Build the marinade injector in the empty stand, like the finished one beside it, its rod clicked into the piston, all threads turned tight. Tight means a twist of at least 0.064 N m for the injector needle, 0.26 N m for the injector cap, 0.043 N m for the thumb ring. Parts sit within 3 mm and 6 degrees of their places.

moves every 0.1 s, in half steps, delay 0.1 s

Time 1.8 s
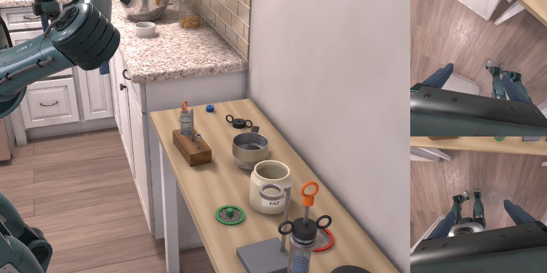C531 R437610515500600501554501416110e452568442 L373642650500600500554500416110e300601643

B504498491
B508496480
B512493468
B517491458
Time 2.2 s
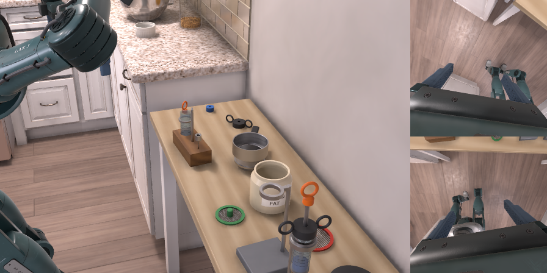C531 R439609512500600501550501414110e452568439 L380642649500600500550500414110e305601645

B520488450
B523487442
B526485434
B529484428
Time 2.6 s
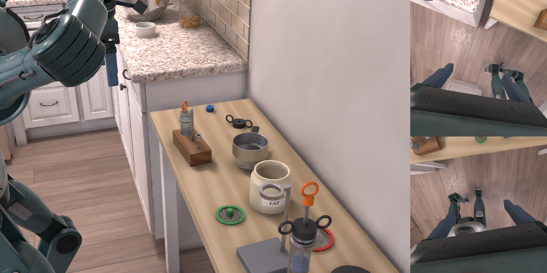C531 R448610498500600501536501407110e449568425 L411642643500600500536500407110e333601650

B530482424
B531481420
B531481418
B531481418
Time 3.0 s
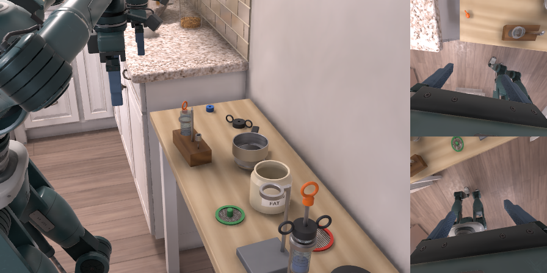C531 R456610476500600501514501401110e441568405 L453642625499600500514500401110e378601650

B531481420
B531482423
B529483427
B526485432
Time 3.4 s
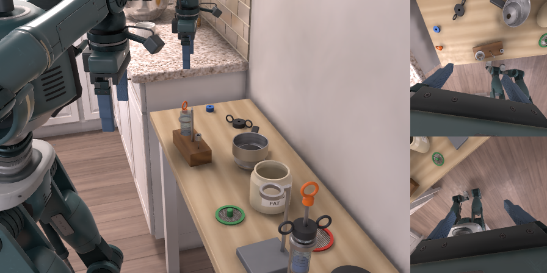C531 R459610451500600501490501400110e428568386 L491642597499600500491500400110e424601639

B524486439
B521488447
B518490455
B513493465
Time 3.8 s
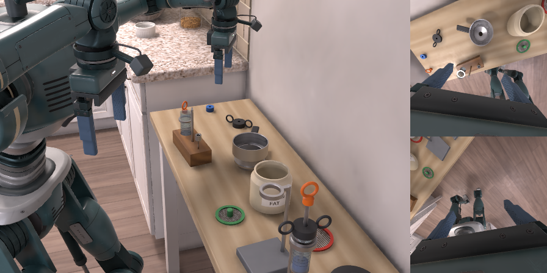C531 R457610433500600501473501404110e415568374 L514642572499600500473500404110e457601623

B509495476
B505497487
hold
hold
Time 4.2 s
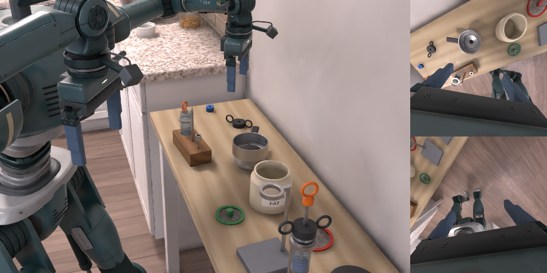C531 R456610427501600501467501406110e408568370 L522642561499600500467500405110e471601614

hold
hold
hold
L488508513500486500460
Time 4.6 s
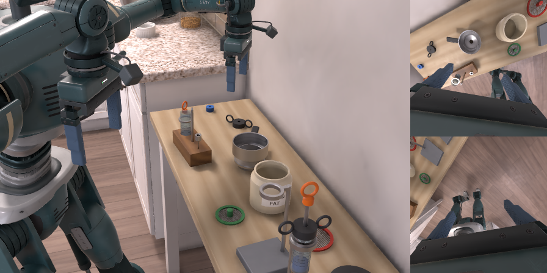C531 R456610427501600501467501405110e408568370 L521642562499600500468500405110e470601615

L475516528500466500460
L461520541500434500460
L455520548500408500461
L449518551500396500500
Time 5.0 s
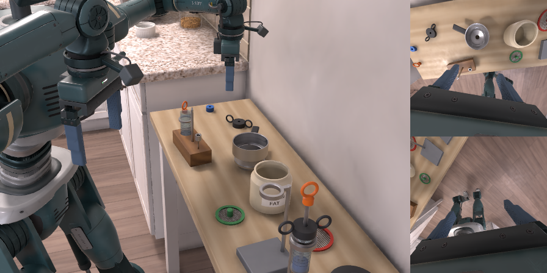C531 R456610427501600501467501405110e408568370 L515645568500600500502500400081e464601618

L447514552498394500500
L445514552498394500500e415492522
L446516554500394500500e413494516
L448520554500394500500e416492509
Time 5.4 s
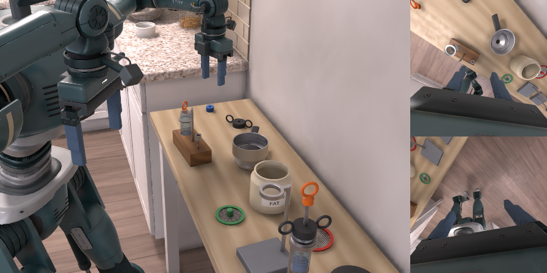C531 R456610427500600501467501405110e408568370 L504648579500600499571500430056e446599623

L448524554500394500500e413494505
L447526552500394500500
L449530549500394500500
L453538548500392502500
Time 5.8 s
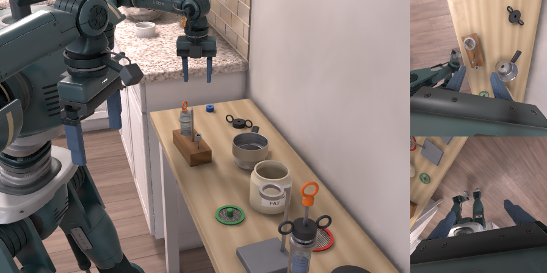C531 R456609427501600501467501405110e408568370 L492654590500600500600500500056e428598624

L458544545498398500500e437496490
L468552533500420500500
L480556520500446500500
L490550510500472500500
